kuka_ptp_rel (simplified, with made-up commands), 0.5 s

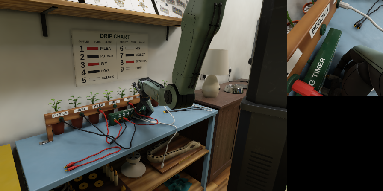R joints 31 10 82 -9 -74 86, 553 -284 800, 44 29 -85, -25 -87 -43, 0, tips 22 45 128, 26 70 130, 8 52 84, -13 48 75. Torso joints 744. Base. Camera -109 573 1263, 56 -78 -28, -81 -59 1

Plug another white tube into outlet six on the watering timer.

PTP_REL {A1 -0.05, A2 -0.03, A3 0.04, A4 -0.04, A5 -0.01, A6 0.05}
SET_thumb({thumb_x 0.6, thumb_y 0.9, thumb_z -0.6})
SET_index({index_x 0.9, index_y -1.9, index_z -0.3})
SET_middle({middle_x 0.0, middle_y 0.3, middle_z -5.1})
SET_ring({ring_x 0.0, ring_y 1.9, ring_z -5.3})
